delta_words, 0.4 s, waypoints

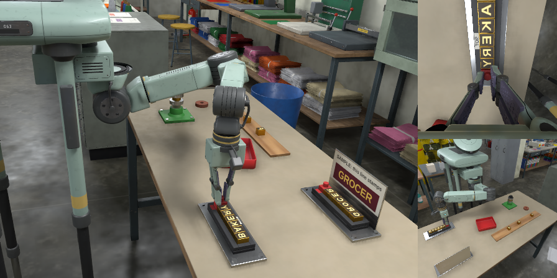R 61 549 848, 0 100 0, -95 0 -30, 13. Base. Camera 612, 2 42 90, 100 -5 0

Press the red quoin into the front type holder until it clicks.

R down 6 away 1 close 6 B500500500
